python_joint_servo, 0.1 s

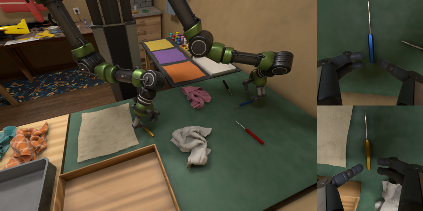R joints -47 12 87 -36 -109 -78, 423 66 55, -3 6 -100, -44 90 7, 28, tips 0 -23 129, 12 22 130, -12 22 130. L joints 50 30 60 -29 -112 -56, 390 657 57, 7 0 -100, -100 0 -7, 28, tips 0 23 129, 12 -22 131, -12 -22 131. Torso joints 664. Base. Camera 857 31 600, -70 15 -70, 25 97 -4
right.servo_j([-0.814, 0.214, 1.512, -0.621, -1.905, -1.364])
right.gripper.move(0.028)
right.move_thumb(0.000, -0.023, 0.129)
right.move_index(0.012, 0.022, 0.130)
right.move_middle(-0.012, 0.022, 0.130)
left.servo_j([0.876, 0.532, 1.046, -0.506, -1.960, -0.977])
left.gripper.move(0.028)
left.move_thumb(0.000, 0.023, 0.129)
left.move_index(0.012, -0.022, 0.131)
left.move_middle(-0.012, -0.022, 0.131)
torso.move(0.664)
base.move(0.000, 0.000, 0.000)

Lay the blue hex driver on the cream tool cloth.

right.servo_j([-0.814, 0.214, 1.524, -0.624, -1.914, -1.371])
left.servo_j([0.876, 0.531, 1.058, -0.508, -1.970, -0.982])
torso.move(0.657)
